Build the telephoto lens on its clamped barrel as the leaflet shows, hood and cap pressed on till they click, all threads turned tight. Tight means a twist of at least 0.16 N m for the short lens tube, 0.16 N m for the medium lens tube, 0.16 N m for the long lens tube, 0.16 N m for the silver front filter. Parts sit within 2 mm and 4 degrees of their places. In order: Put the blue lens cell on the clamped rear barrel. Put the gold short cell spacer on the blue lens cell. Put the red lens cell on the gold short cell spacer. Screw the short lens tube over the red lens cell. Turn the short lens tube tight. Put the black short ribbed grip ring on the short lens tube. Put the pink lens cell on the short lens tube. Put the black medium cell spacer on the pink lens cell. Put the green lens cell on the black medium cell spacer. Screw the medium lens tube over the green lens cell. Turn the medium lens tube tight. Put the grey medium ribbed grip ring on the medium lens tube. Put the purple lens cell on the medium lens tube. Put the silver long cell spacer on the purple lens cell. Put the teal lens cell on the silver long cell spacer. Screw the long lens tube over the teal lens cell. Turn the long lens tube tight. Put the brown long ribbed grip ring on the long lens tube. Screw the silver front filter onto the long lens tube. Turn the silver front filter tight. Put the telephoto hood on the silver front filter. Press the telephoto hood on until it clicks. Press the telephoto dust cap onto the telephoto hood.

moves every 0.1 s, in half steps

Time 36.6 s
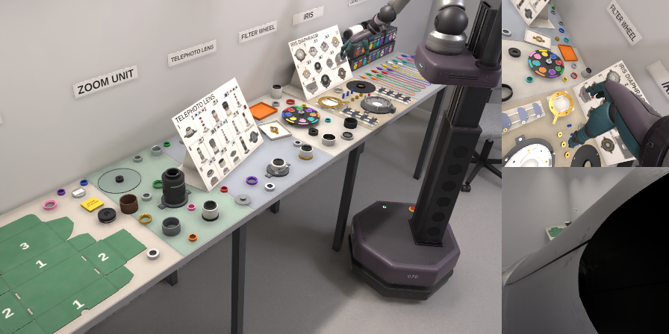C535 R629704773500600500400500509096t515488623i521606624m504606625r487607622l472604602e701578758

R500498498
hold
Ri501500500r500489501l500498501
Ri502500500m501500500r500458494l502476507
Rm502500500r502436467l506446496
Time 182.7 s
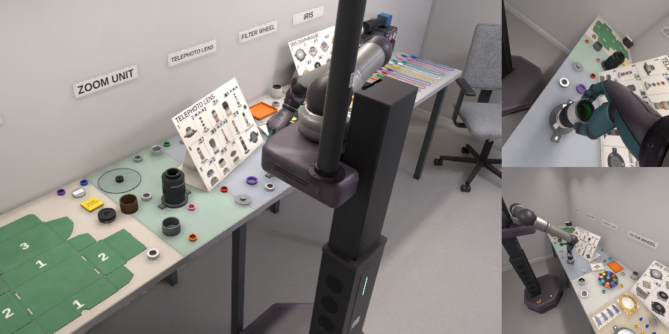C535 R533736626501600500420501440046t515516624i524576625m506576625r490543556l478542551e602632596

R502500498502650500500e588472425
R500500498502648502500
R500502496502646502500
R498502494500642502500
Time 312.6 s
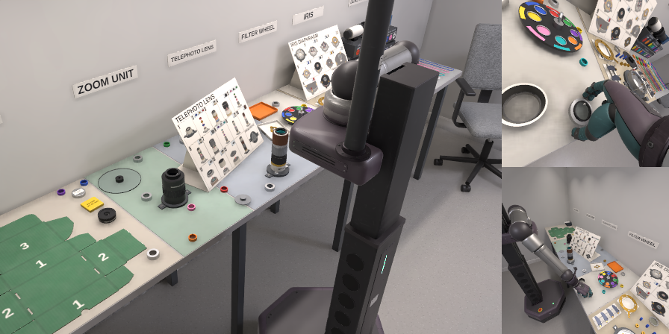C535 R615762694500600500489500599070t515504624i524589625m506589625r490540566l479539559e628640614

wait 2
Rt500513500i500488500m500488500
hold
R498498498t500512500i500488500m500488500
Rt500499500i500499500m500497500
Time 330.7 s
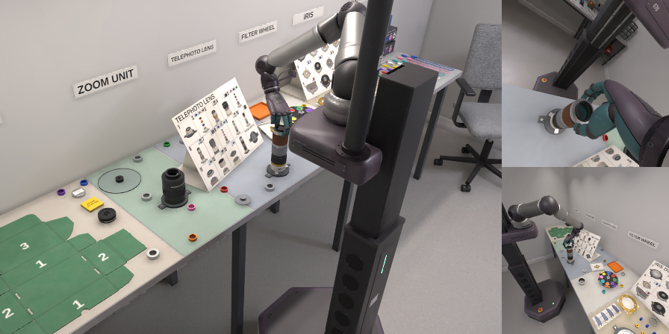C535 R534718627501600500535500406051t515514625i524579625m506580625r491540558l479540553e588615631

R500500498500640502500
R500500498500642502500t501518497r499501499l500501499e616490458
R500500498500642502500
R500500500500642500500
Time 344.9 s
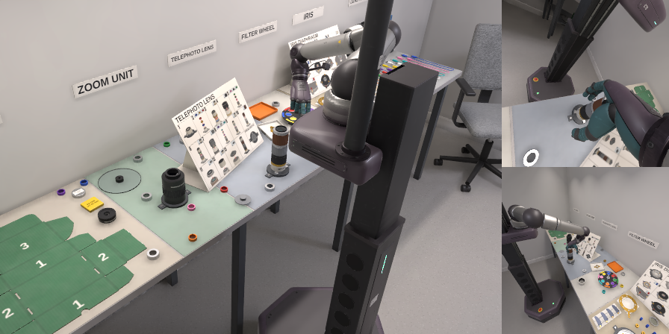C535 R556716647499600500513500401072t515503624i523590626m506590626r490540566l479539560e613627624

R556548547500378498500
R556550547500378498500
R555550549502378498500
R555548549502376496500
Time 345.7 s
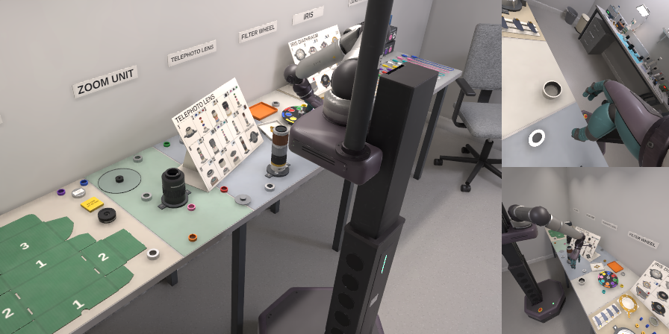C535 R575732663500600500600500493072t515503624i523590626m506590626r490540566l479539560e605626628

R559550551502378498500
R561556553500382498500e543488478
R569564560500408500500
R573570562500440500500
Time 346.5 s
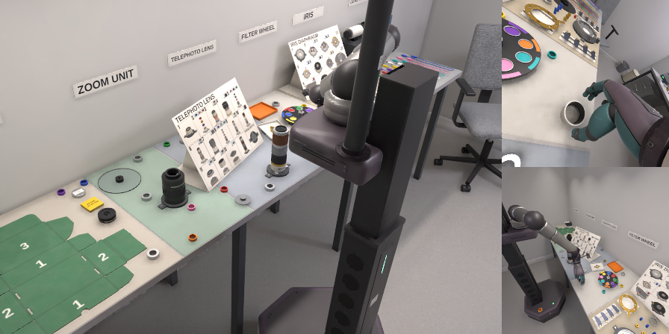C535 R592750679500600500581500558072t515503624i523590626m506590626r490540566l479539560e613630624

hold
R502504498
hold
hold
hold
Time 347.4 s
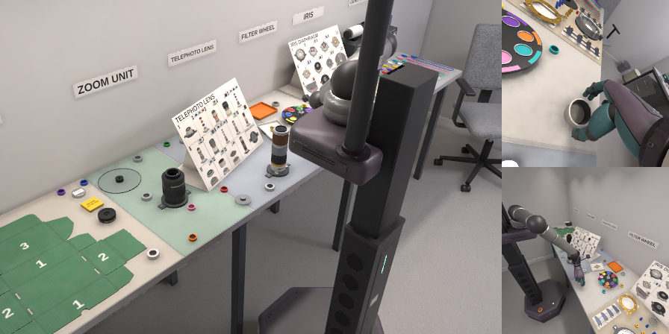C535 R592757680500600500581500559072t515503624i523590626m506590626r490540566l479539560e611635625

hold
hold
R500500498
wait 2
Rt500512500i500489500m500488500
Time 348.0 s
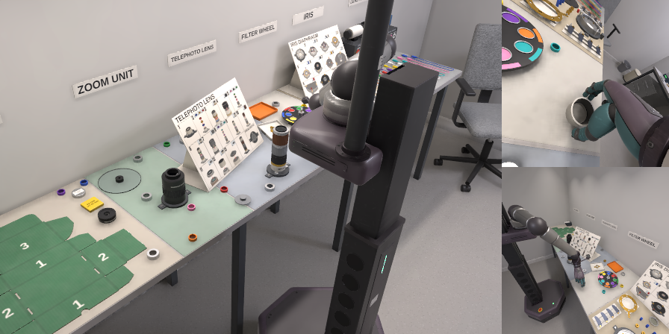C535 R592759680500600500581500559072t515503624i523590626m506590626r490540566l479539560e611638625

Rt500513500
Rt500512500i500489500m500488500
Rt500510500i500490500
Rt501502500i500499500m500498499
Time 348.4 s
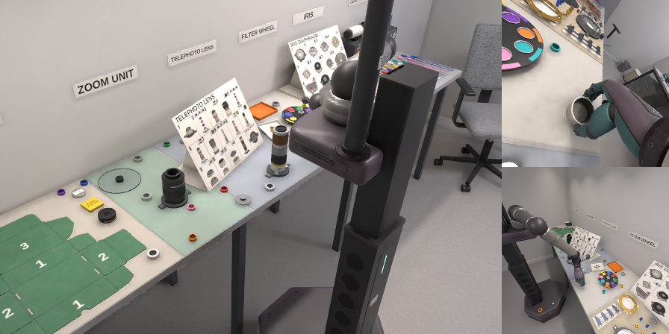C535 R592759680500600500581500559052t514512625i524580626m506579626r490540566l479539560e611638625

Rt501508499i500498499m500496498r500500498l500501498
Rt502514498i499495499m500494498r500500497l501500497
Rt501515498
R498488496t501515498i499492499m500492498r500500497l501500497
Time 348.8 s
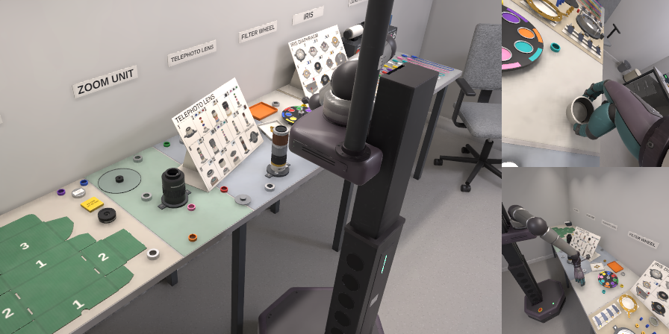C535 R592759680500600500581500559051t515514624i524581625m506579625r490540564l479539557e611638625

R496468494i499491499r500500497
R481444481t500514498l500500497
R458420460t500515498m500492499r500500497l500500498
R433408438500496500500e496424498
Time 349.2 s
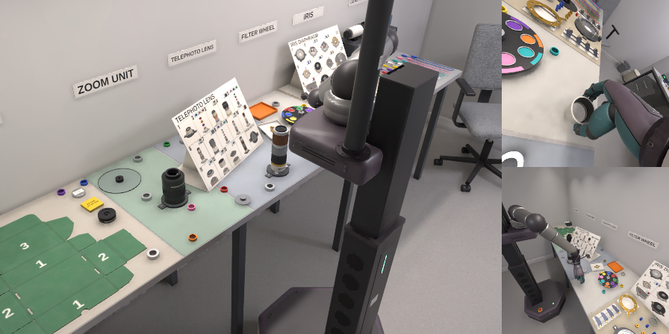C535 R590752677500600501581500559051t515513624i523580625m506578625r490540561l479539554e612631625

R418402423500492500500r500501497l500501498e494422496
R410400415500486500500e486420495
R407402411498484500500e482424495
R405400411498482500500r500501498l500501499e476426495
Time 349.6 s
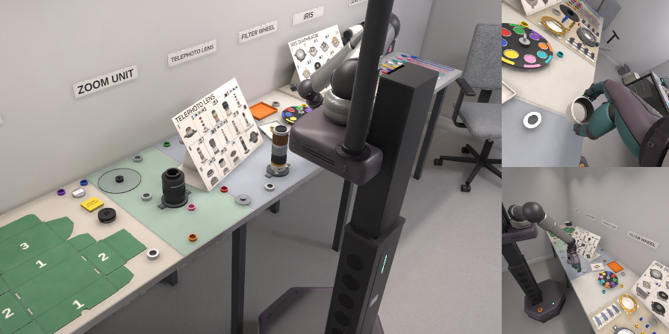C535 R576736665500600501577499563051t515513624i523580625m506578625r490540558l479540552e610618624

R403402409498482500500e470430496
R405402409500480500500e464432496
R405402409500480500500r499501499l500501499e460434496
R405402409500480500500e454434494
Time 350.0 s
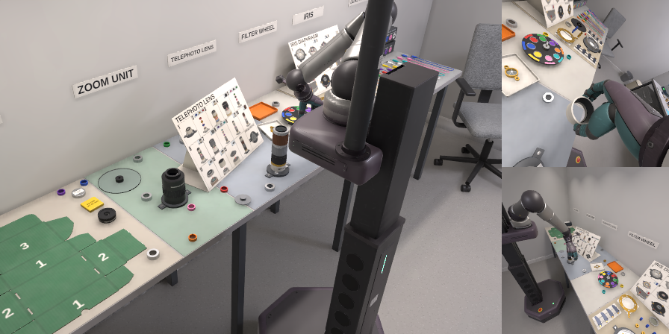C535 R560720650500600501570499571051t515513624i523580625m506578625r490541556l478541552e605607623

R403404409498482500500e448442495
R401418409498480500500e440452501
R399442406498480500500e427476512
R410468415500482500500e423496520
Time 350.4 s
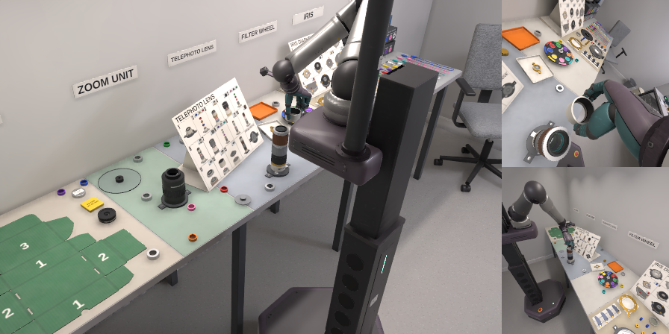C535 R544706636500600500562500579051t515513624i523580625m506578625r490542556l478542551e595599623

R430492432500486500500e433512522
R454504455
R475510475
hold
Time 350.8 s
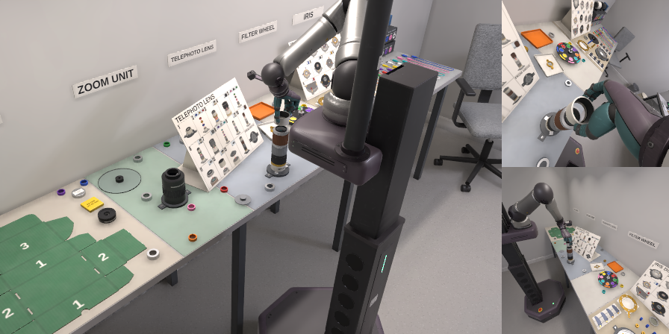C535 R534706627501600501557499582051t515513624i523580625m506578625r490542556l478542551e586601627

R496504494500498500500
hold
hold
hold
hold
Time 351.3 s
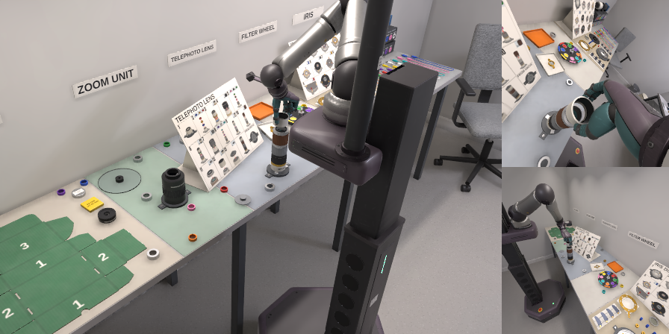C535 R533706626501600500556499583051t515513624i523580625m506578625r490542556l478542551e585601627

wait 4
R506512496
R510522495
R508530494
R506528496
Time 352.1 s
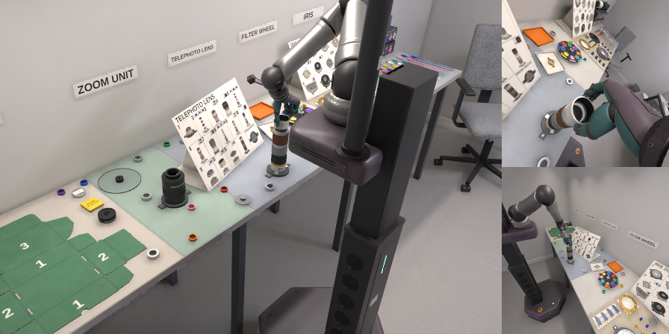C535 R534709626501600500556499583051t515513624i523580625m506578625r490542556l478542551e584603628

R502522496
R502514498
hold
hold
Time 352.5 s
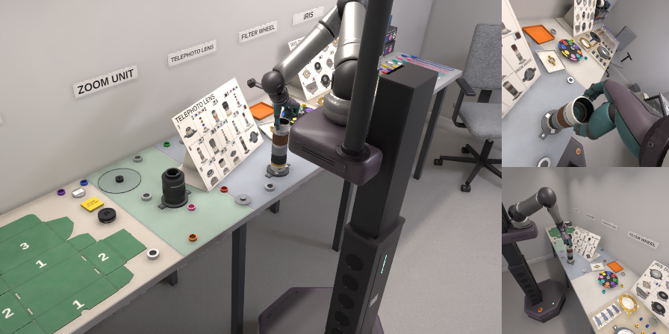C535 R535712626500600500556499583051t515513624i523580625m506578625r490542556l478542551e583605629

hold
R500502498500502500500t500508500i500496500m500496500
R500502498500504500500t500501500i500501500m500500501
R500500498t500498500i500502500m500502500
R502494498t500496500i500504500m500504500
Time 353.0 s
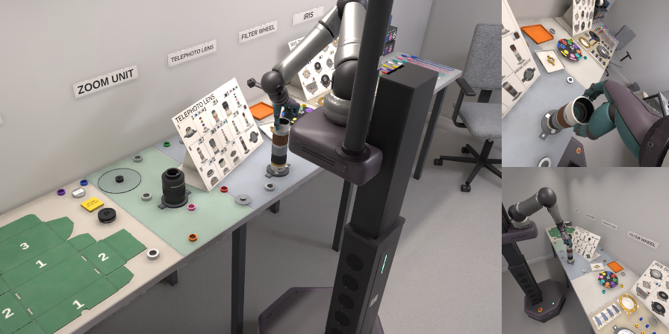C535 R534712626500600500557499582053t514512624i524581625m506579626r490542556l478542551e583605629

R500486498500500500500t500496500i500504500m500505499
R498476498502498500500
R496470498m500503500r500500503l501498502e502484492
R496470498502498498500t501500500r500499504l500499503e502484494
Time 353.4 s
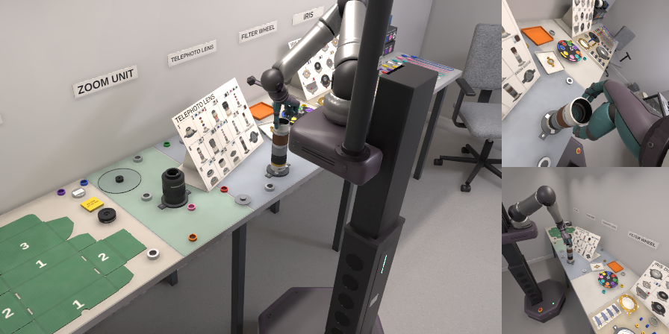C535 R534709626501600501557499582061t514508624i524585625m506584625r490542556l478541551e583603628

R496478498m500501500r500498508l501498506
Rr500499506l500499504
hold
Rr500500502l500500502
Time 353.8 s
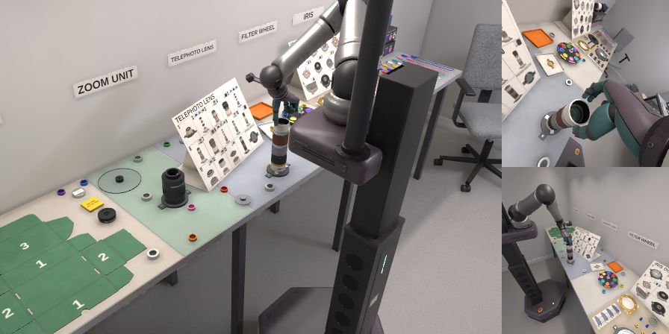C535 R534707626501600501557498582061t515509624i524585625m506585625r490540565l478539557e583602627

Rr500500502
hold
Rt500506500i500495500m500490500l501500502
hold
R502498498500502500500i500495500m500495500
R502498498500504500500t500504500i500495500m500497500
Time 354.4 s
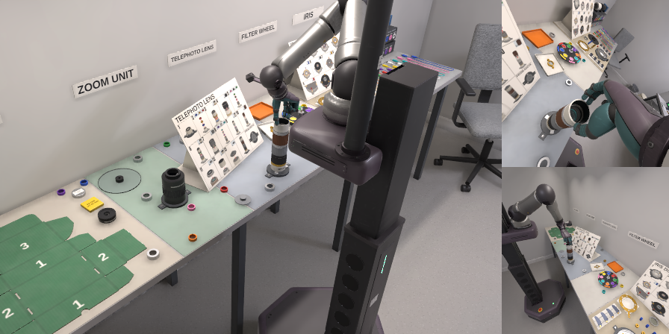C535 R534707626501600501557498582050t515514624i524580625m506577625r490540566l479539560e583602627

R502498500500506500500t500504500i500495500
R500500500502506500500t500504500
Rt500502500i500499500m500498500
R500502498t500506499i500497500m500496499r500500499l500500499
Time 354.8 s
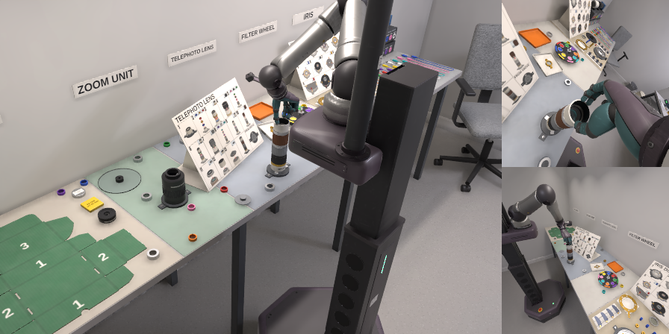C535 R533707626501600502559498581043t515518624i524576625m506575626r490540566l479539560e583602628

R502504498t500502500i500498500m500498500r501500500l500499500
R502506498t499500500i500499500m500501500
R502508498r500500501
R502510498t500498500i500501500
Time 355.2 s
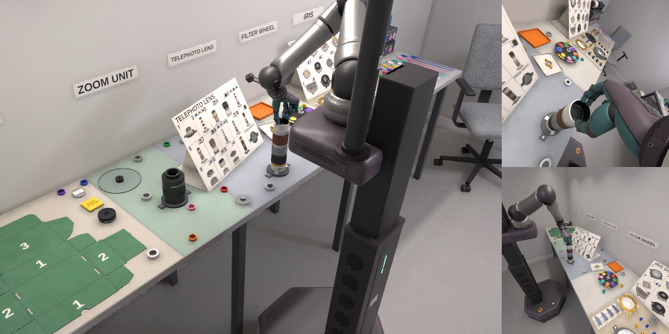C535 R534707626501600502559497580038t515520624i524574625m506573625r491540566l479539560e582603628

R502514496
R502516496m500502500
R502520496t500498501m500503501
R502524498t500497501i500501501
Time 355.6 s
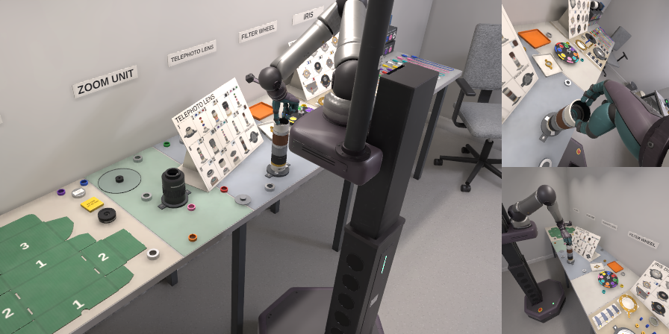C535 R534707626501600503559497580039t515520624i524574625m506574625r490540566l479539560e582603628

R502526498m500503501
Ri500502501
Rt500496501m500504501
hold
Rt501496502i501502501
Ri501503501m500505502
R502522498t501495502
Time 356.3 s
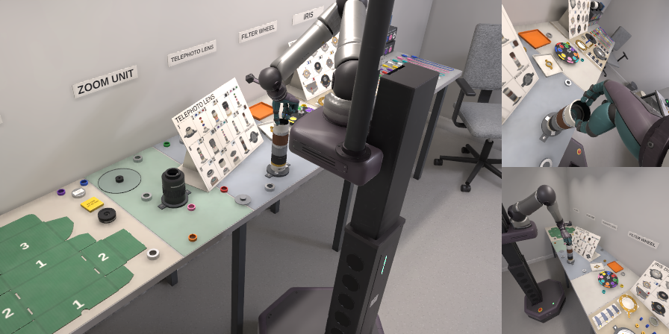C535 R533708626501600503559497580038t515521625i523574625m506574625r490540566l479539560e582603628

R502510498
R502496498t501494501
R502478498t501493500m501505501e512486493
R502462498498500500500
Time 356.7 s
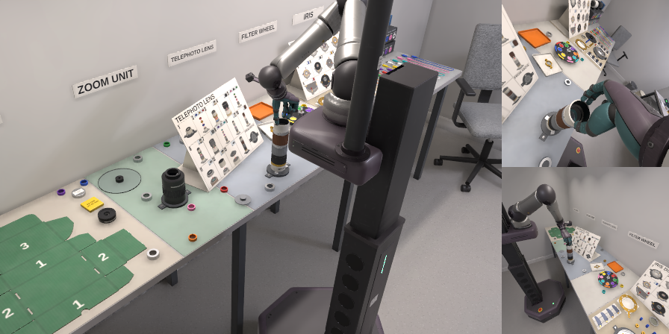C535 R533706626501600502559498580046t515516625i524577626m507578626r490540566l479539560e582602627

R502464498t500498500i500499500m500500499
Rt500503499i500498499m500497499
R502490496
R502496498
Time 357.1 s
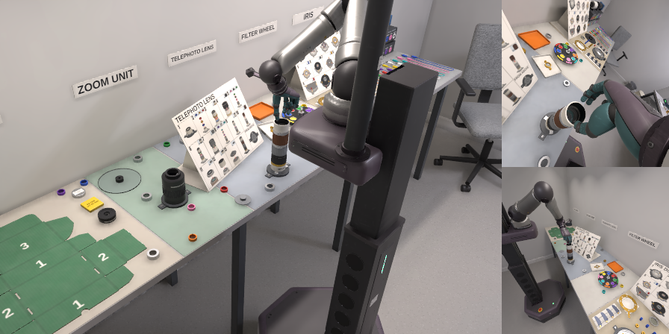C535 R534702626501600501560498580043t516518624i524575625m507576625r490540566l479539560e585599626

Rt499502500m500499500
Rt499501500
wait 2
Rt500497501i499505502m499495498
Rt500487501i497515502m498480487
Rt500478500i496524500m499473471
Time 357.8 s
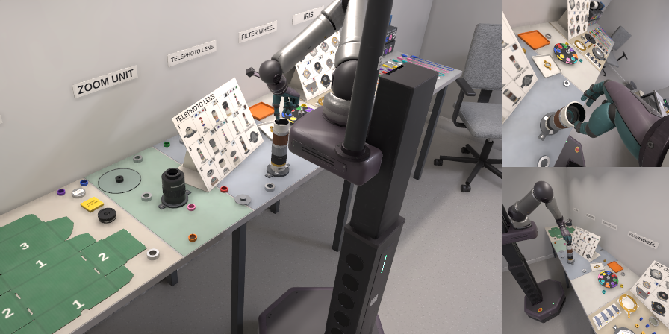C535 R534702626501600501560498580044t515515625i523581627m506568622r490540566l479539560e585599626

Rt500474498i494522498m500475456
Ri495513498
Ri495508497m501498481
Rt500495499m500498493
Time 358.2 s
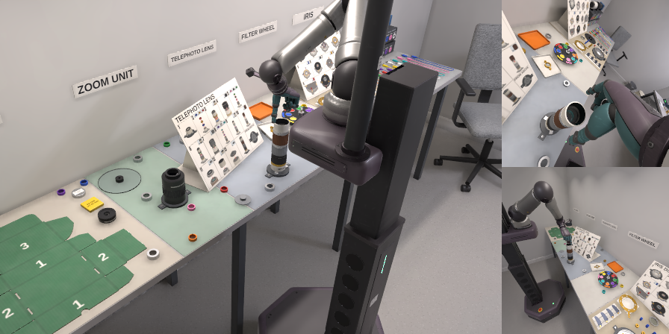C535 R534702626501600501560498580068t515490623i517603625m506544579r490540566l479539560e585599626

Rm500500496
Rm500499497
hold
R500500498t500503501i500498500
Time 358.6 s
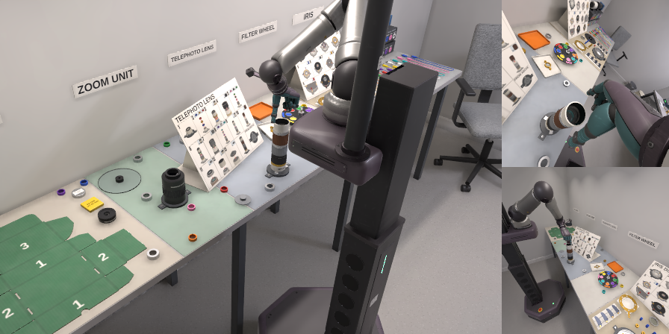C535 R534702626501600501560498580070t515487623i515601625m506543575r490540566l479539560e585599626

R495504490500496500500t500512501i500489500
R485508475500488500500i500490500
R470516454500478500500t500512500
R456526434500466500500t501509496i500492489e435530519
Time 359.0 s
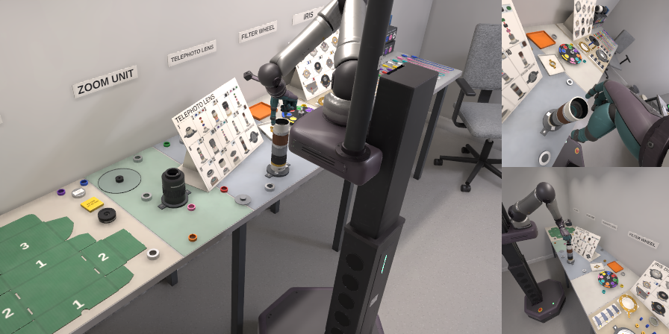C535 R531704622501600501553498585050t515501624i515590625m506543575r490540566l479539560e582600627

R442542419500458500500t500511490i500489483e413548523
R437560408498454502500t501513483i501490483e395566522
R435582406498452502500t500510486i501491491e381584520
R437600406498452502500t501511491i501497497e371602511
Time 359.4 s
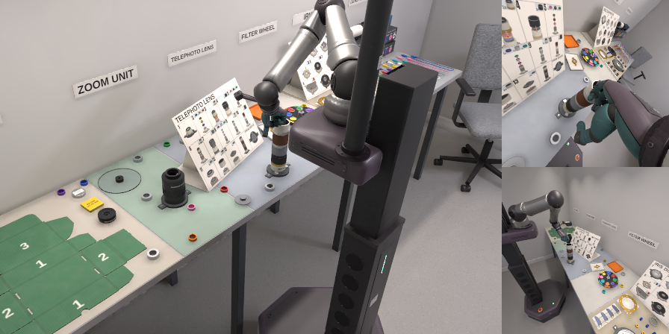C535 R520714608501600501530499595029t516516608i516576608m506543575r490540566l479539560e566609630

R439614409500454500500t500503497i501495500e364614501
R439620411500454500500t501505499e368618489
R439622411500454500500t500500499i500498499m500500499r500500499l500501500e371618473
R441622411498456500500t500501500i500499500m500500499
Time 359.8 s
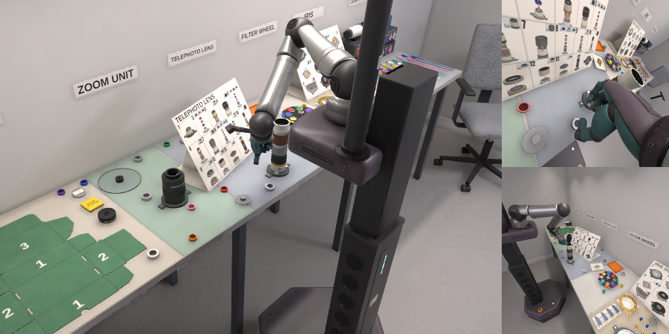C535 R510734593501600501504499600022t517520606i517572607m506543574r490540566l478539560e544628629

R443620413498464500500i500498499
R444616417498476502500t500503500i501495499m500500498r500500498l501500498e407610445
R457598434500486502500t500499500i500499500m500500501r500500501l501500500e431598448
R471578452t501501500i500501501m500500501r500500501e456576462
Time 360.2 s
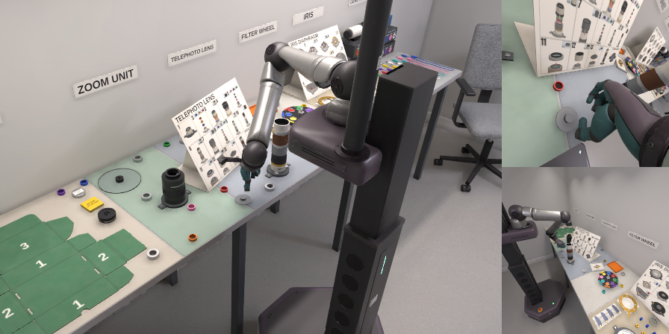C535 R501752581501600500490500600020t516521606i517570607m506543573r490540565l479539559e527646621

R485550475l500500501
R495530488t500501500
R498514496
hold
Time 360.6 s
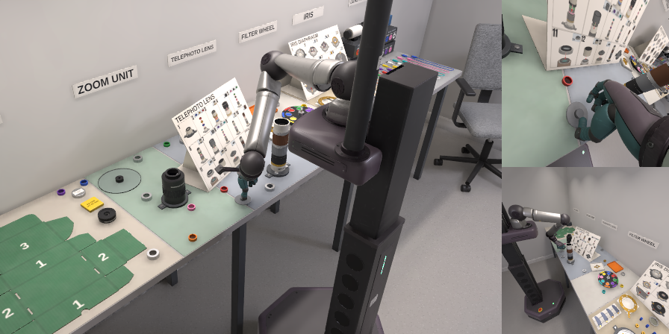C535 R499758578500600501490499599020t517522606i517571608m506543574r490540566l479539560e524653617

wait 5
R504498500
hold
hold
hold
R506524500
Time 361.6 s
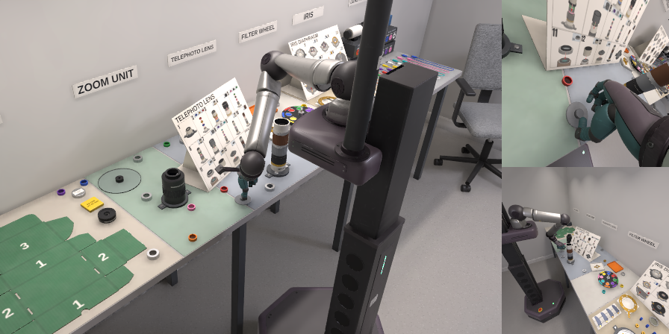C535 R499758578500600500490500599020t517522606i517571608m506543574r490540566l479539560e524653617

R508544500
R508548500
R504536500
R502520500
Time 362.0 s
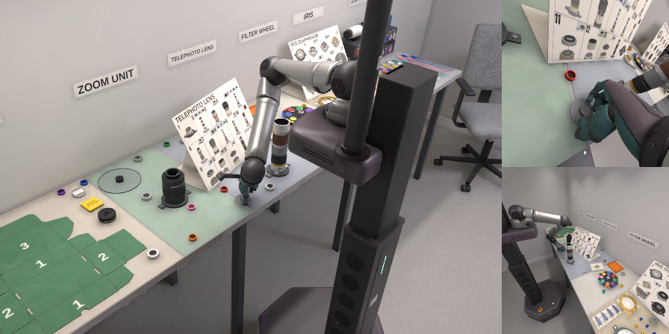C535 R500765579500600500490500599020t517522606i517571608m506543574r490540566l479539560e524657616

hold
hold
hold
Rt500505500i500495500
hold
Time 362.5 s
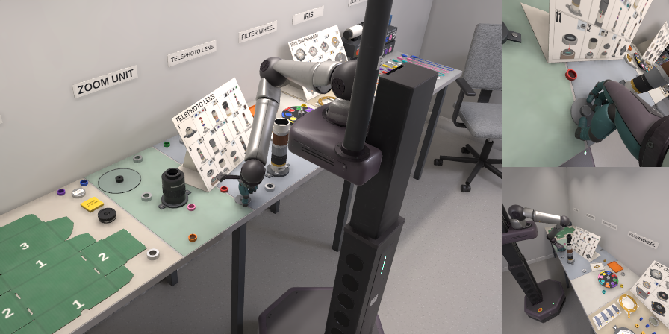C535 R500765579500600501490499599018t517524606i517569607m506543574r490540566l479539560e523657615

hold
Rt501503500i501496501
Ri501496501
Rt500497500i500496500
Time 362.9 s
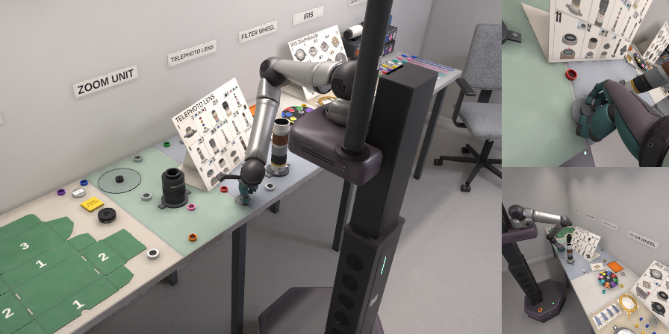C535 R500765579500600501490499599012t517527606i518564608m506543574r490540566l479539560e524657615

Ri500495500
Ri500495500
hold
Ri500496501
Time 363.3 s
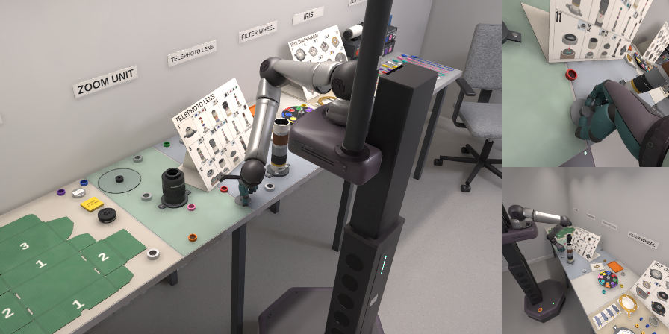C535 R500765579500600501490499599013t517523606i518559607m506543574r490540566l479539560e524657615

Ri500496501
Ri500501500
Rt500504499i500499499m500500499r500500499l500500499
Rt501507498i501497497m500500497r500500497l500500497
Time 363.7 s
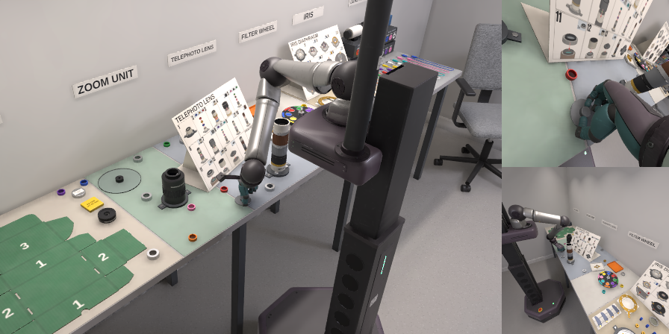C535 R500765579500600500490499599011t517525606i518558607m506543574r490540566l479539559e524657615

Rt501508498i501494497l501500497
Rm500500497r500500497
R504488500t500505498i502491497m500500497r500500497l501501498
R504470502m500500497l501500498
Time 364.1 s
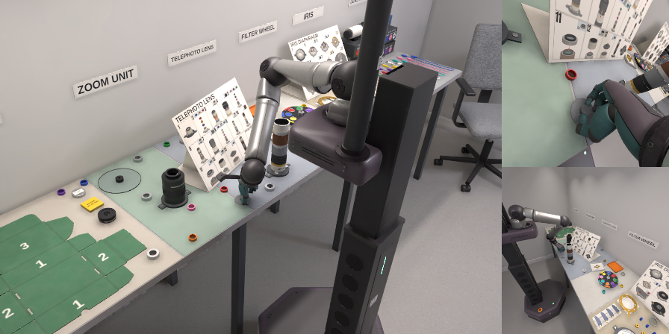C535 R500765579500600501490499599008t518529607i519560609m506544570r490540562l479540556e523657615

R513438515t499504497m500500497r500500497l500500498e520452529
R528408536i501490495m500500497r500500497l500500498e538420544
R543384556500496500500e563392557
R554374573500490500500m500500497r500501497l500501498
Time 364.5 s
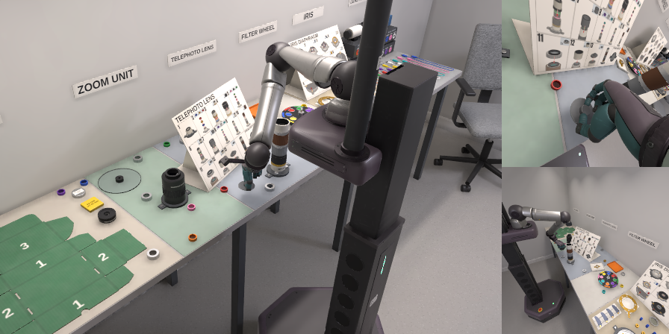C535 R504750585500600500489500599008t518529607i519560609m506544566r490540559l479540554e528646621

R558368579500486500500
R562368581500482500500e610328538
R562366579500480500500i501490494m500501498r499501499l500501499e625318519
R562368579500480498500e640310498
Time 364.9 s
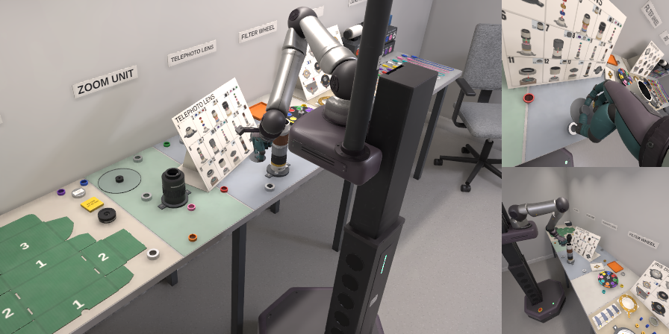C535 R513728598500600500479500598009t518529607i518560609m506544564r490541557l478541552e545620629

R564368582500480498500
R564370584500480500500m500501499r500502499l500501499
R567386590500478500500
R575414598500476500500e652354400
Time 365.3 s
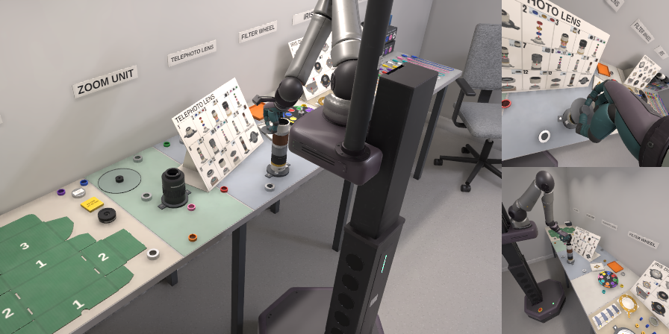C535 R524708613500600500467500595009t518529607i518560609m506545563r490543556l478542551e570587620

R573448596500476500500e629406417
R564480580500480500500e597456447
R545498554500486500500e561488475
R524506531e534504494
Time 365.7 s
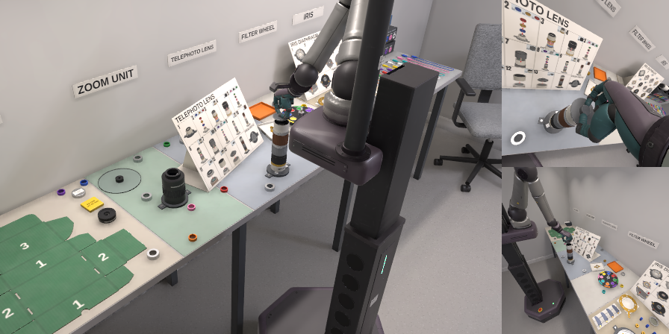C535 R533704625500600500457500590009t518529607i518560609m506545562r490543556l478542551e588575610

R511506515e516508503
Rt498503497i502489494e506506504
hold
hold
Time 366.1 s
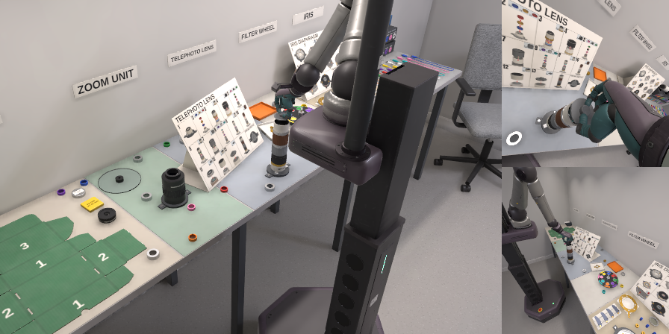C535 R534705626500600500457500590009t518528607i518560609m506545562r490543556l478542551e590576610

hold
R500500498
R500502498502500500500
R500512502506500502500
R502522504510500503500
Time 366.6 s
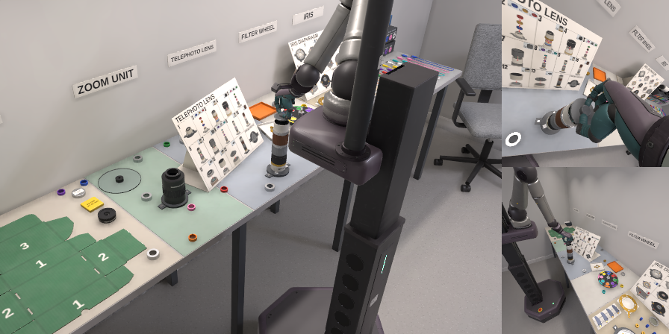C535 R534706627500600501457499590009t517528607i518560609m506545562r490543556l478542551e590577611

R502528504
R502526502
R502520500
R502514498
